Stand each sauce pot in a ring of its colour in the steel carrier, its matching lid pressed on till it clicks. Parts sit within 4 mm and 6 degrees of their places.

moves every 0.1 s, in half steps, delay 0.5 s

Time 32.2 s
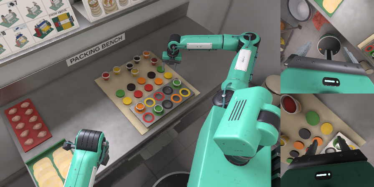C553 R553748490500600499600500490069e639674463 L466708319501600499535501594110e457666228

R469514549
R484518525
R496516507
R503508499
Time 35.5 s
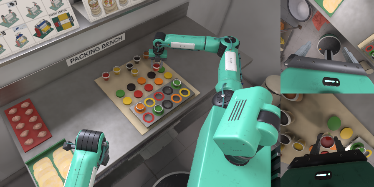C553 R534751495500600501600500490048e623685469 L466708319501600499535500594110e457666227

R508498401
R506504416
R506510435
R503516462
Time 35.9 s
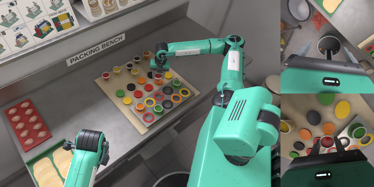C553 R535750471500600501600500490048e627682468 L466708319501600499535501594110e457666228

R501518487
hold
R501502498
hold
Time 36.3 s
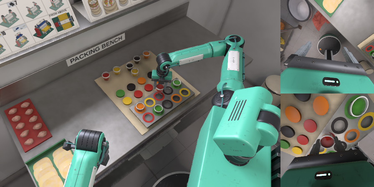C553 R536751451500600501600500490048e626683468 L466708319501600499535500594110e457666228

hold
R500510500
R497522501
R498526499
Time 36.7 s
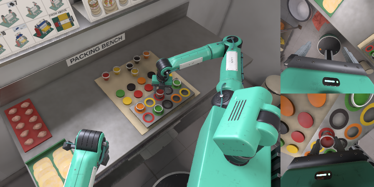C553 R537754446500600500600500490048e625684469 L466708319501600499535501594110e457666228

R499522497500500500514
hold
R501502498
R501498498
hold
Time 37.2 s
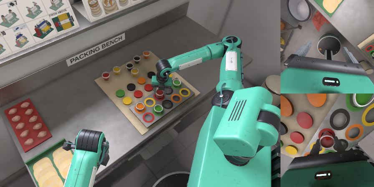C553 R536757447500600500600500490048e624685469 L466708319501600499535500594110e457666228

hold
hold
hold
R501468498
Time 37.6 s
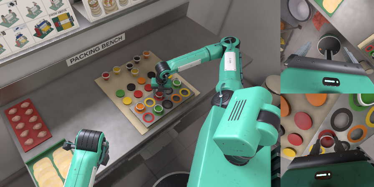C553 R536760447500600500600500490048e624686469 L466708319501600499535501594110e457666228

R498440503502500501504
R485426519
R471430538500500500508
R450458561
R436490578e444526514
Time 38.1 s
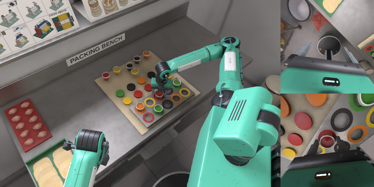C553 R536760447500600500600500490062e623686469 L466708319501600499535501594110e457666228

R431506587e438526513
R431506587e434524510
R432508585
R432508585
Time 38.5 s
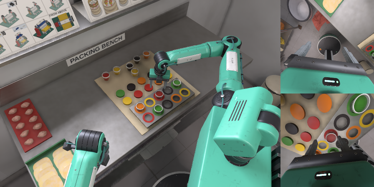C553 R531745453500600500600500490070e623685469 L466708319501600499535500594110e457666228

R433508583
R436508578
R448514564
R461520546
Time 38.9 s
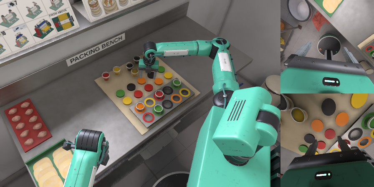C553 R517747472500600499600500490070e611690472 L466708319501600499535501594110e457666228

R480520525
R496518507
R503512499
hold
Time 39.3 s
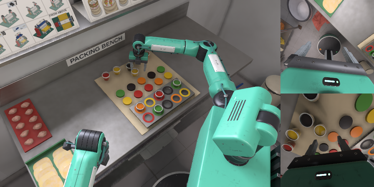C553 R503749490500600499600500490070e596695472 L466708319501600499535501594110e457666228

hold
hold
R500520496
R500540496
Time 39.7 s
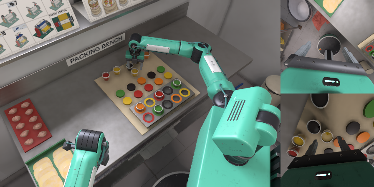C553 R500753494500600500600500490070e589697472 L466708319501600499535501594110e457666228

R501540498
R501526498
R502512497
hold
hold
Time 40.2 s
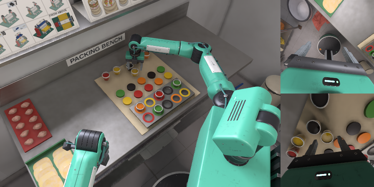C553 R500755494500600500600500490070e589698472 L466708319501600499535500594110e457666228

R501496498500500500471
hold
hold
hold
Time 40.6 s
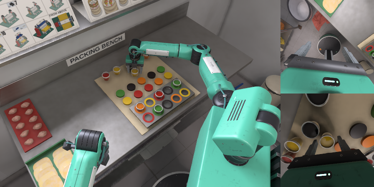C553 R500762494500600500600500490070e589700471 L466708319501600499535501594110e457666228

R502494497
R510478495
R522458488500500500504
R548450473
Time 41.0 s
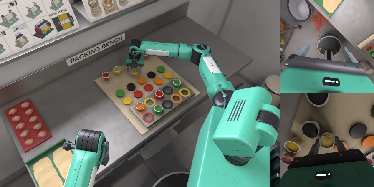C553 R500762494500600500600500490048e589700471 L466708319501600499535501594110e457666228

R573452463
R592464456
R600474450
R602482446
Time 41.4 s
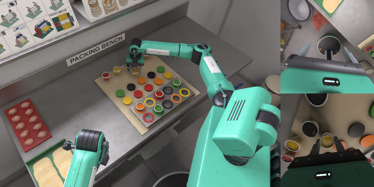C553 R501760494500600500600500490048e590700471 L466708319501600499535501594110e457666228

R602486446
R601488448
R601486448
R604486448
